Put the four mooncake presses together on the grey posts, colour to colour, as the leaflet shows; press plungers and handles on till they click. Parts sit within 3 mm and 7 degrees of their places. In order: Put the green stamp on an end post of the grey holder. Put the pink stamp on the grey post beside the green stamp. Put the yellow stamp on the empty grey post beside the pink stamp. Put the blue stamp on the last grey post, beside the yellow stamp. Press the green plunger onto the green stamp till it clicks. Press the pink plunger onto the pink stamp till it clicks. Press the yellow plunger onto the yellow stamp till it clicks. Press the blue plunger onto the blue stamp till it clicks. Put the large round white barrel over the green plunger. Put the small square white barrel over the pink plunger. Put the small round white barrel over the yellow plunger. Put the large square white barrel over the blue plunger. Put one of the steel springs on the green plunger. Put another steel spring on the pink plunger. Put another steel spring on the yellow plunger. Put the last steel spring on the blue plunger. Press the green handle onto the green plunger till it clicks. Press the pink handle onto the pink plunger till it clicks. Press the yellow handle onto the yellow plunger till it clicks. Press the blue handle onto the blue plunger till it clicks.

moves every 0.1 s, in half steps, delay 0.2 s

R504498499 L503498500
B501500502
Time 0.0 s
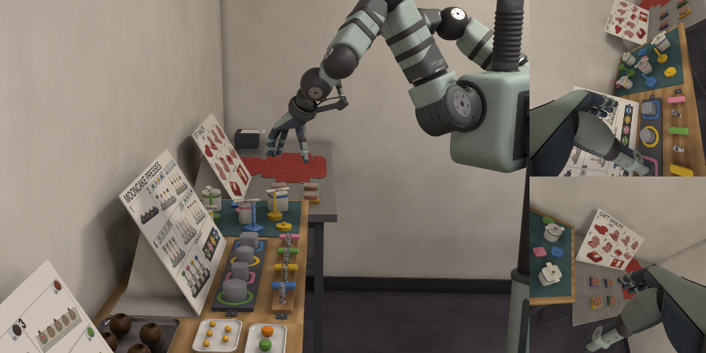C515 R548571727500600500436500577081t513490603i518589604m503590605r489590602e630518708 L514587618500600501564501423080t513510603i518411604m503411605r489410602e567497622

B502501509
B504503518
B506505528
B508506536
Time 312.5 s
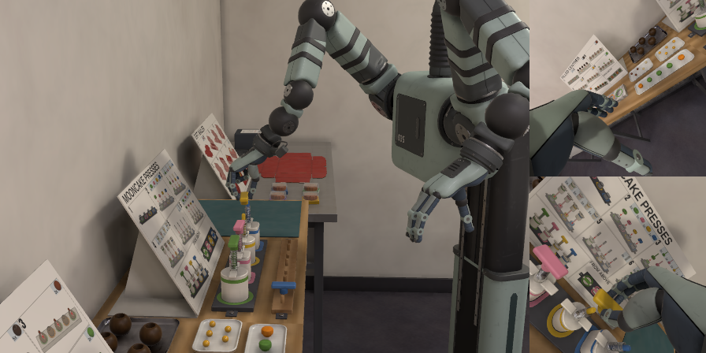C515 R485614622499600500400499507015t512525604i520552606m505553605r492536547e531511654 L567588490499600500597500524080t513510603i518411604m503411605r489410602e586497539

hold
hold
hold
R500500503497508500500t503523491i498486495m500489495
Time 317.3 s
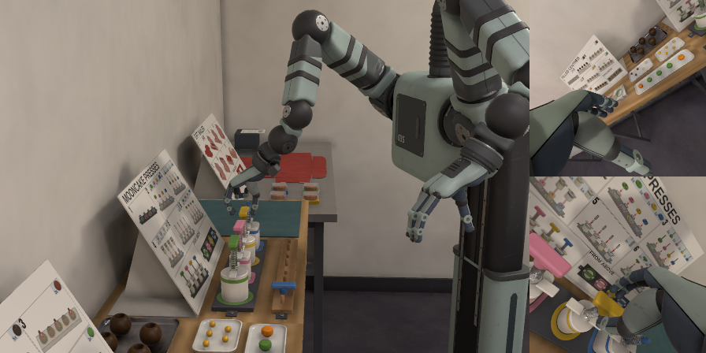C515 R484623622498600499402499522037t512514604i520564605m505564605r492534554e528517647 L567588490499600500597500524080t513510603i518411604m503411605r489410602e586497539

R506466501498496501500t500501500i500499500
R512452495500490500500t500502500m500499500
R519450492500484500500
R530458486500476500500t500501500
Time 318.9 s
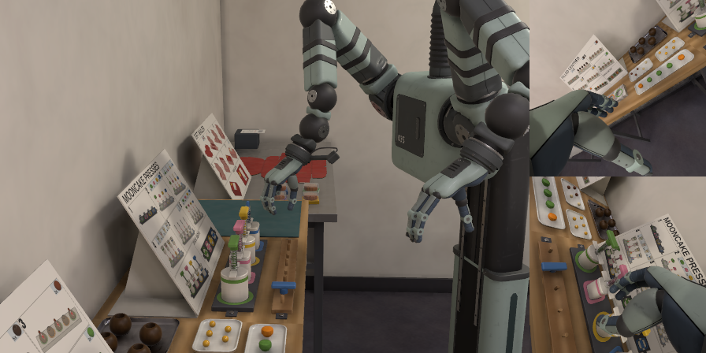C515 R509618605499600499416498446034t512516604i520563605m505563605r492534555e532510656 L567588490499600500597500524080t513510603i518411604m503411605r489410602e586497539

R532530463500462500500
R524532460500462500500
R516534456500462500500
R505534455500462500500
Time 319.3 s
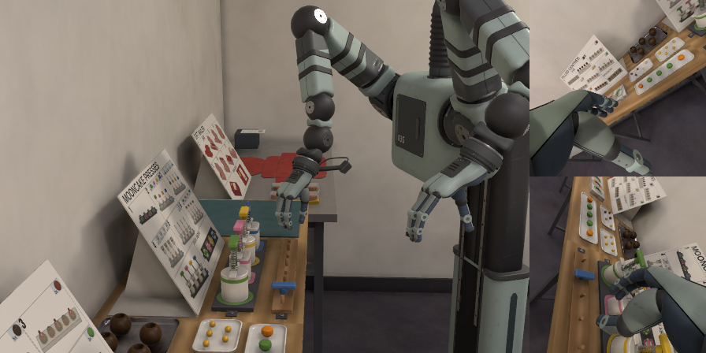C515 R516624598499600499434499425034t512516604i520563605m505563605r492534555e526517654 L567587490499600500597500524080t513510603i518411604m503411605r489410602e586497539

R495536455500460500500
R486536457500460500500
R480538460500462500500
R477538462500464500500
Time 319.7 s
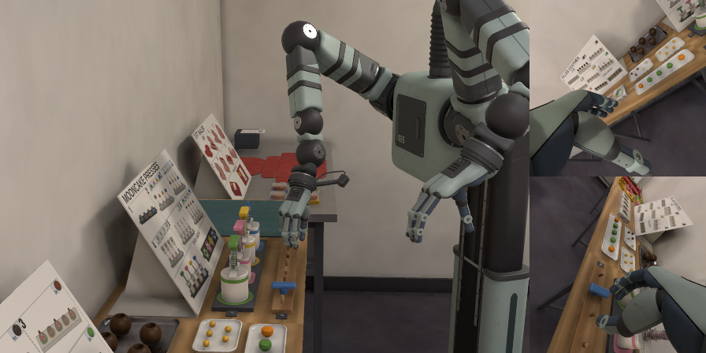C515 R515632588500600500458499409034t512516604i520563605m505563605r492534555e521526652 L567588490499600500597500524080t513510603i518411604m503411605r489410602e586497539

R478538464499464498500
R479534471498470501500
R481530477498476501500
R487522485500482500500
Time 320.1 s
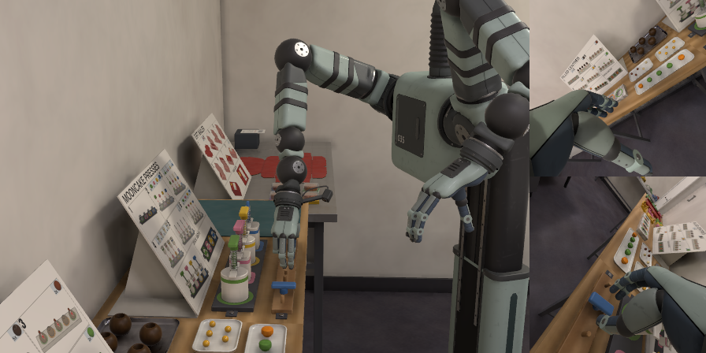C515 R510640580500600500481500402034t512516604i520563605m505563605r492534555e517536648 L567588490499600500597500524080t513510603i518411604m503411605r489410602e586497539

R492516491500488500500
R496506495498494501500
R500502500
hold
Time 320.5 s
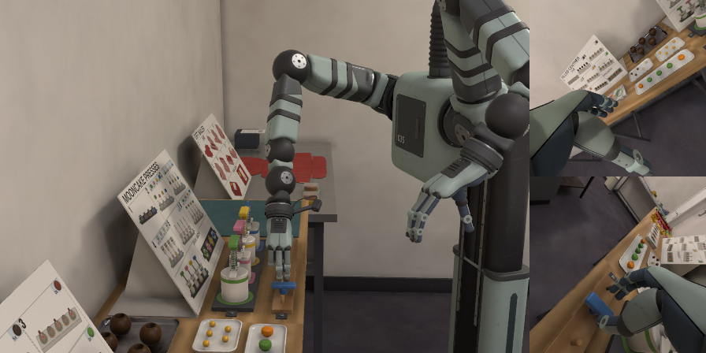C515 R507644577500600500491500400034t512516604i520563605m505563605r492534555e516541646 L567588490499600500597500524080t513510603i518411604m503411605r489410602e586497539

hold
R501512502500502500500
R501526502500504500500
R503530503500504500500
R503524503
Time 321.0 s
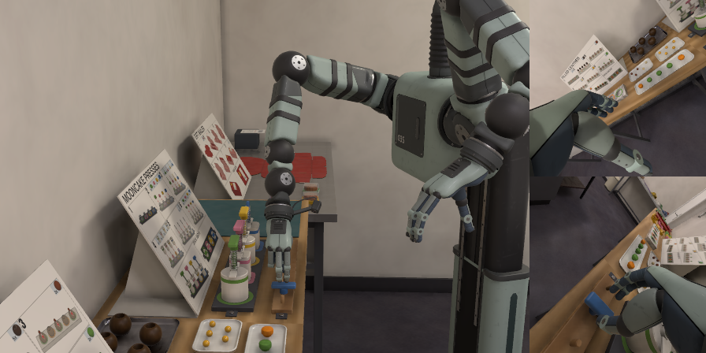C515 R507646577500600500490500400034t512516604i520563605m505563605r492534555e516543645 L567587490499600500597501524080t513510603i518411604m503411605r489410602e586497539

R503512503
hold
hold
R501498502t500503500i500496500m500497500
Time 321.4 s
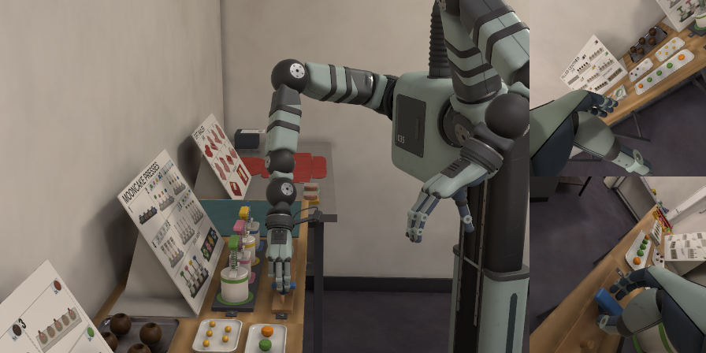C515 R507650577500600500489500401034t512516604i520563605m505563605r492534555e515546645 L567588490499600500597500524080t513510603i518411604m503411605r489410602e586497539

Rt500505500i500494500m500495500
Ri500494500m500495500
Rt500504500i500494500m500495500
Rt500504500i500494500m500495500
Rt500504500i500494500m500495500
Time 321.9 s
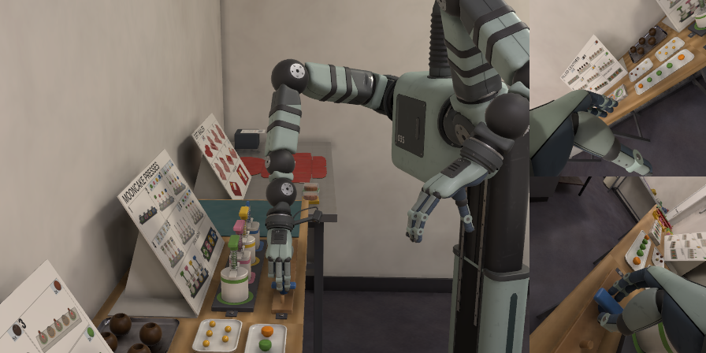C515 R507650577500600500489500401024t513520604i520557606m505558605r492534555e515546645 L567588490499600500597500524080t513510603i518411604m503411605r489410602e586497539

Rt500504500i500494500m500495500
Rt500501500i499498500m500499500
Rt501507498i499496498m500497498r500500499
Rt501514496i498493497m500494497r500500497
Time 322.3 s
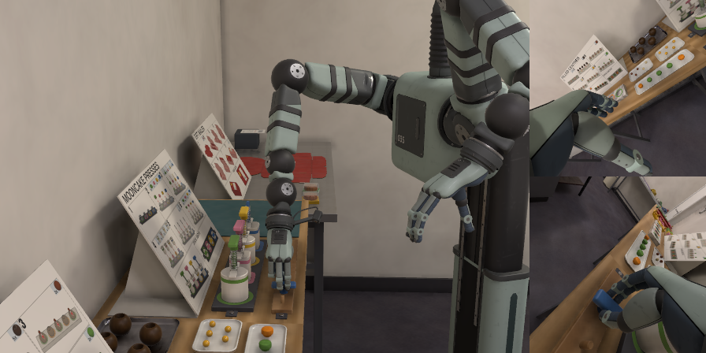C515 R507650577500600500489500401017t513523605i521552606m505553606r492534555e515546645 L567588490499600500597500524080t513510603i518411604m503411605r489410602e586497539

Rt502517494i498491496m500492496
Rr500500498
R500490503t502516495i499490497m499492497r500500498
R501474504r500500498
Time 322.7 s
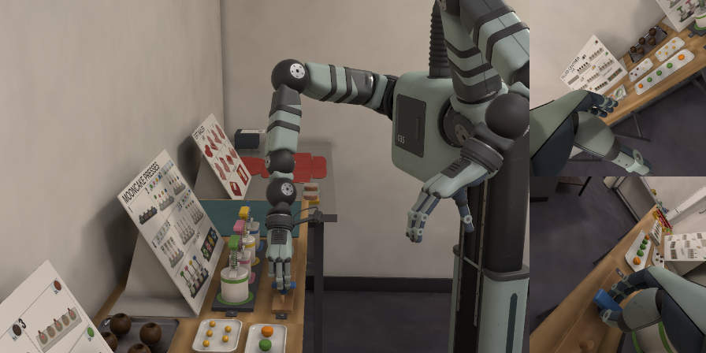C515 R507650577500600500489500401015t513525604i520552605m506553605r492534553e515546645 L567588490499600500597500524080t513510603i518411604m503411605r489410602e586497539

R499456508500504500500t501516495r500500498
R497444518500510500500
R494442531499518498500r500500498
R491446543500526500500
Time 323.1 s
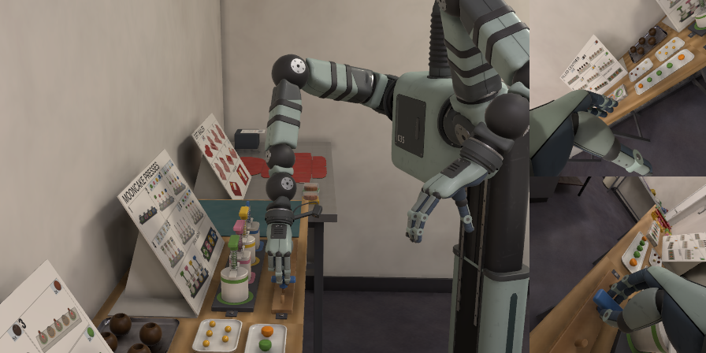C515 R507642578500600500485500401015t513524604i520551606m505552605r492534550e516539647 L567588490499600500597500524080t513510603i518411604m503411605r489410602e586497539

R488450551500532500500e508454548
R484448557500536500500r500501498
R483448561500536500500
R484448562500536500500
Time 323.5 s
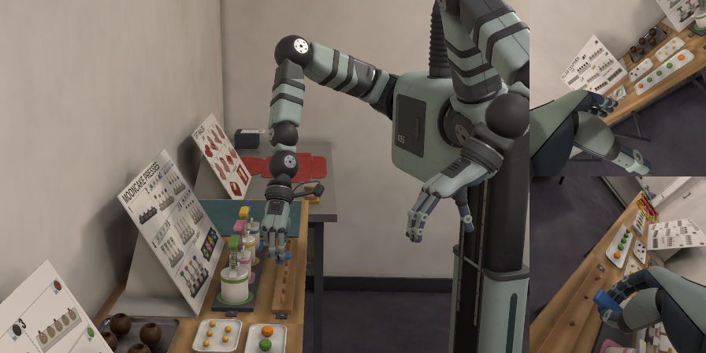C515 R505633587500600499468499405015t512524604i520551606m505553605r492534549e518529657 L567588490499600500597500524080t513510603i518411604m503411605r489410602e586497539

R484452562500538500500
R485452561500538500500r499501500
R484454562500538500500
R484456562502536499500
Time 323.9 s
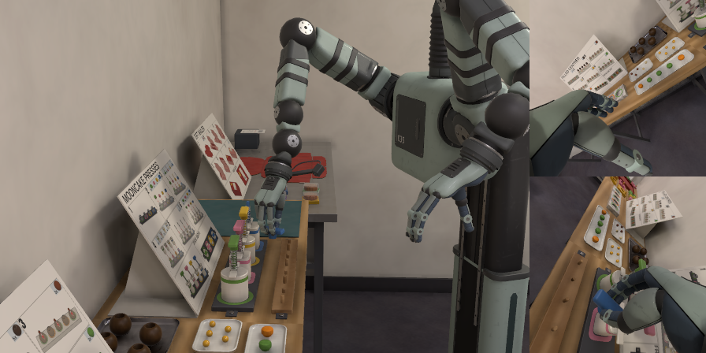C515 R501622599500600499444499417015t512524604i520551606m505553605r492535547e523519666 L567587490499600500597500524080t513510603i518411604m503411605r489410602e586497539

R484456562502538499500
R485458561500538500500
R485462561501536502500
R483466561501536502500
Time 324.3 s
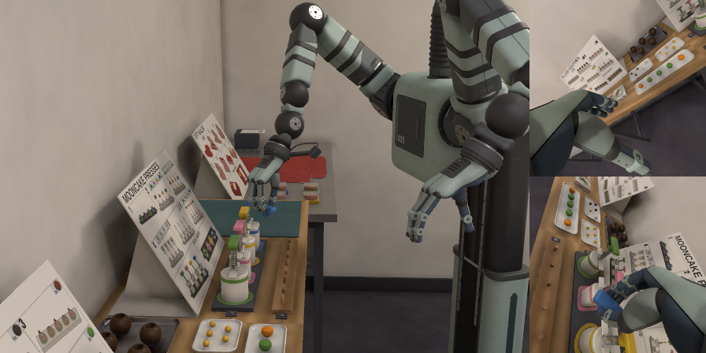C515 R497613611500600499424499435015t512524604i520551606m505553605r491536547e530510673 L567588490499600500597500524080t513510603i518411604m503411605r489410602e586497539

R483472561500538500500
R485482561500538500500
R485490561500538500500e510492512
R485498561500538500500
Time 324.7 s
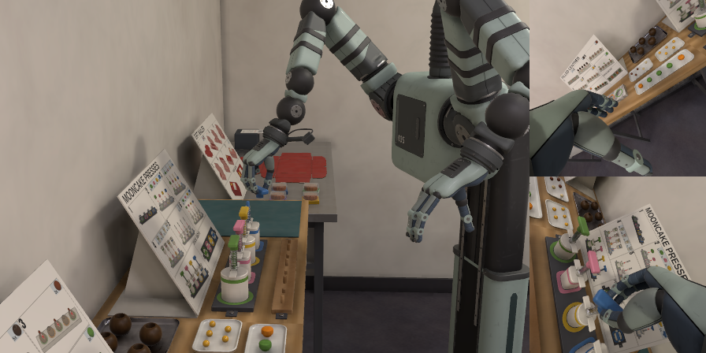C515 R493607625500600499408499461015t512524604i520551606m505553605r491536547e536505677 L567588490499600500597500524080t513510603i518411604m503411605r489410602e586497539

R484506562500536500500
R484510560503536500500
R486512555503534500500
R489512550500530500500
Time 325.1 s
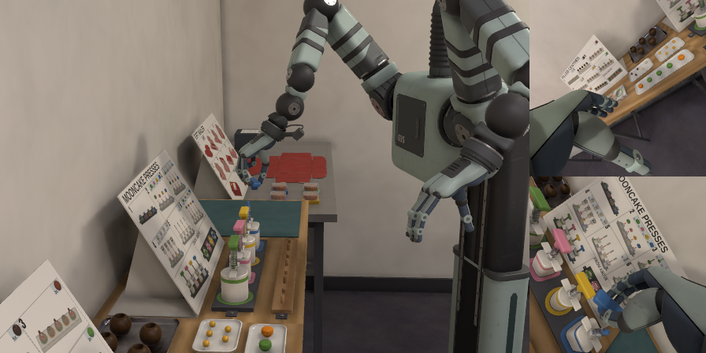C515 R490607636499600499401499483015t512524604i520551606m505553605r491536547e537505678 L567588490499600500597500524080t513510603i518411604m503411605r489410602e586497539

R490518542500524500500
R493526532500520500500
R495532522501514502500
R499530514
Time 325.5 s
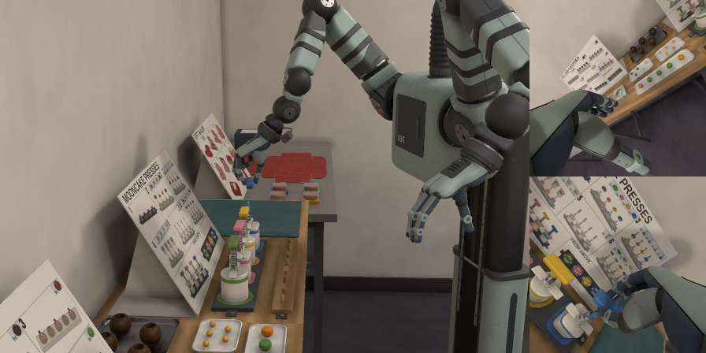C515 R487611645500600499400500504015t512524604i520551606m505553605r491536547e534507677 L567587490499600500597500524080t513510603i518411604m503411605r489410602e586497539

R501522507500502500500
hold
hold
hold
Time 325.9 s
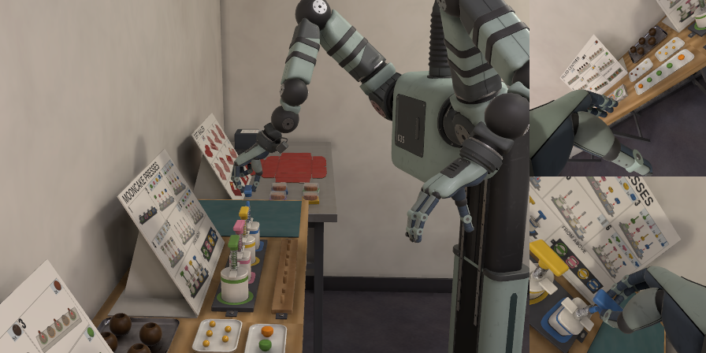C515 R487616648499600500400500509015t512524604i520551606m505553605r491536547e531510676 L567588490500600500597500524080t513510603i518411604m503411605r489410602e586497539

R502502499500508503500t503523491i497486495m500489495
R500504497498514504500t503525490m500488495
R500506497500512503500t503526490i497485494
R502506499
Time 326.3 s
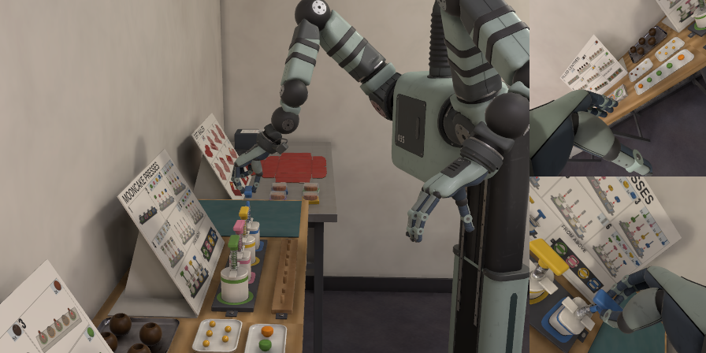C515 R487617647498600499401498512014t512525604i520551606m505552605r491536547e531510673 L567587490499600500597501524080t513510603i518411604m503411605r489410602e586497539

R504510502
R503512503
R501516504
R500516503
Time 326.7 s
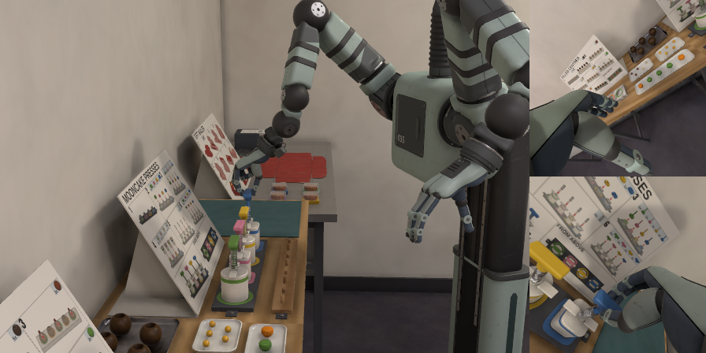C515 R487619647498600499401498516014t512525604i519551606m505552605r491536547e529511670 L567588490500600500597500524080t513510603i518411604m503411605r489410602e586497539

R501516502
R503516500
R504516502
R504522502
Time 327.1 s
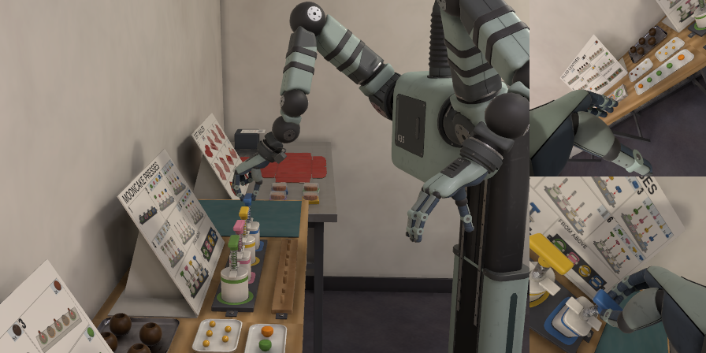C515 R486622647498600499401498516014t512525604i519551606m505552605r491536547e527513669 L567587490499600500597500524080t513510603i518411604m503411605r489410602e586497539

R503526503499500498500
R503528503
hold
hold
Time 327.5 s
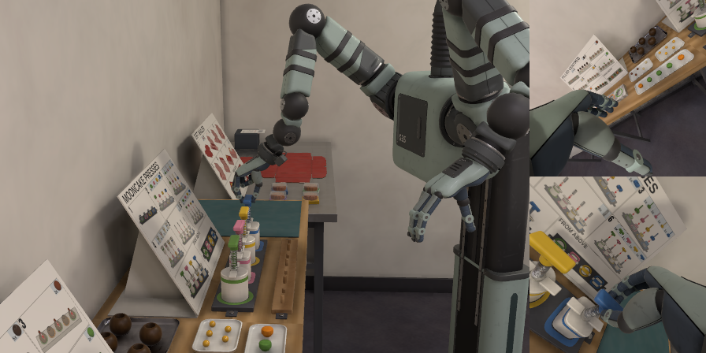C515 R486623647496600499401496516014t512524604i519550605m505551604r491536547e526515669 L568588490499600500597501524080t513510603i518411604m503411605r489410602e586497539

R500496503m499488495
R505482503i499489496
R504474502t502520492i499490497m499490496r500501499
R504470502t501516494i500492497m500493497
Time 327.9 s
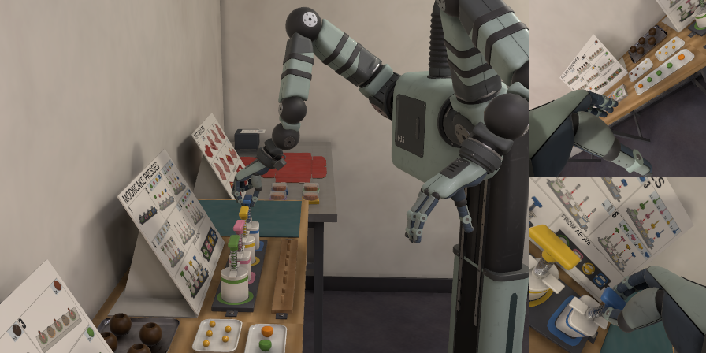C515 R486625647498600499401498516009t513527604i519548604m505550604r491536547e526515669 L567588490500600500597500524080t513510603i518411604m503411605r489410602e586497539

Rt500517494i499492497
R501490502
Rt501520493i498492497m500491497
Rt501522491i498490496m499490496
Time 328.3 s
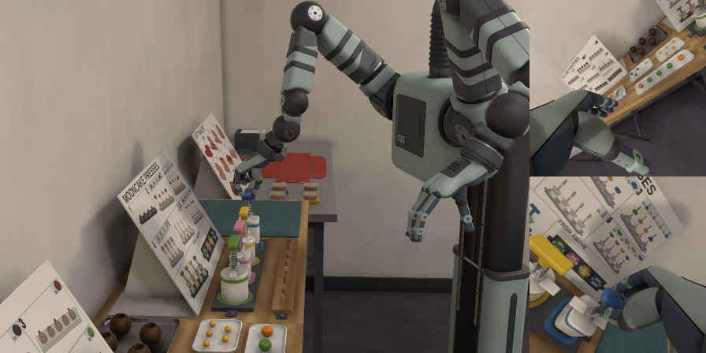C515 R487621647497600499401498516009t513527604i520547605m505550604r491537546e528512670 L567587490499600500597501524080t513510603i518411604m503411605r489410602e586497539

Rt502524490i498489496m499489495
R501502502502500499500
R500516500512498495500t502521491i498490496m500490495
R499528498522496495500t501520492
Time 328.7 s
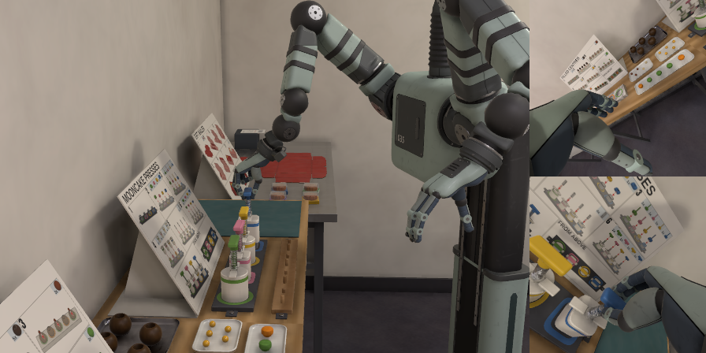C515 R486620647498600499401498516009t512527604i519547605m505550604r491537546e528512670 L567587490500600500597500524080t513510603i518411604m503411605r489410602e586497539

R499524498517496496500i499491497m500491496
R502512499t501515495i499493497m500493497
R503504503t500505499i500498499m500498499
Rt500499500i499500500m499500500
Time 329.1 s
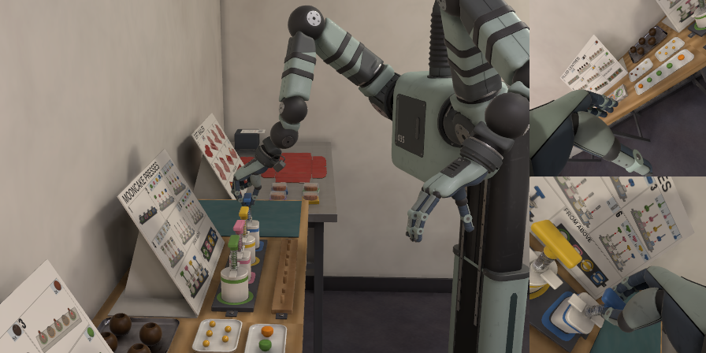C515 R486625647501600510401499514009t512527604i520547605m505550604r491537546e526516662 L567588490500600500597500524080t513510603i518411604m503411605r489410602e586497539

Ri500501500m499500500
Rm500501500
Rt500500499i500501500m500501500
Rt500498500i499503500m500503500
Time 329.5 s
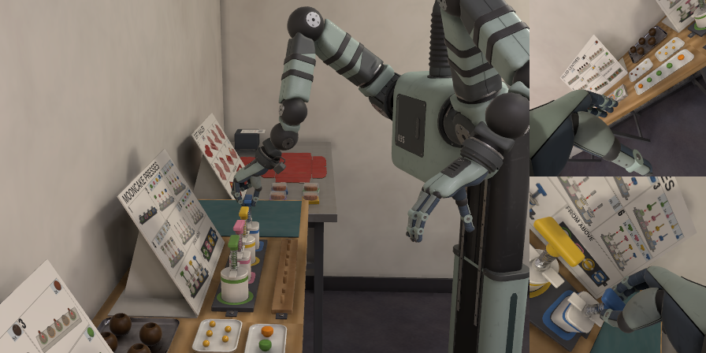C515 R486625647501600510401499514013t512524604i519549605m505551605r491537546e526516662 L567587490499600500597501524080t513510603i518411604m503411605r489410602e586497539

Rt500494500i500509500m500508500r500499502
Rt500491500i500512500m500509500r500499504
Rt500494500i501509500r500499504
Rr500499505
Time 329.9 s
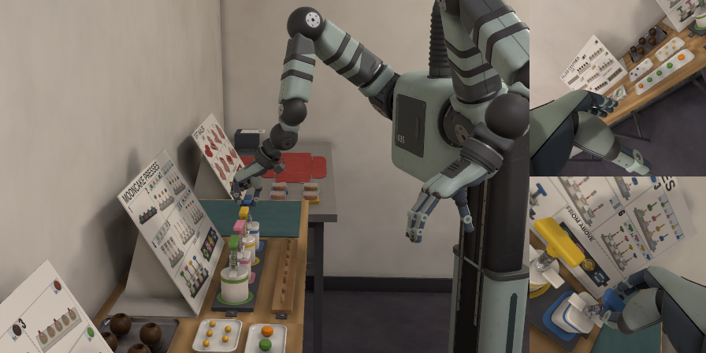C515 R486625647501600510401499514025t512519604i519557605m505558605r491536548e526516662 L567588490500600500597500524080t513510603i518411604m503411605r489410602e586497539

Rr501499504
R501494502r501499504
R504476505488494502500e508486551
R506460508478490502500e519474590
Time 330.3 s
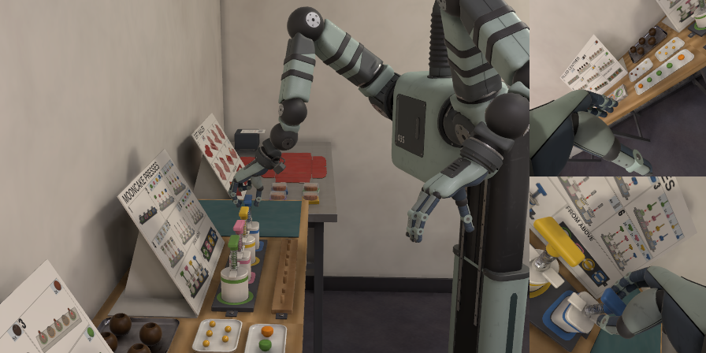C515 R486625647501600510401499514032t512516604i520561605m505561605r492534553e526516662 L567588490499600500597500524080t513510603i518411604m503411605r489410602e586497539

R508462509481492502500
R504474507
R501488502
hold
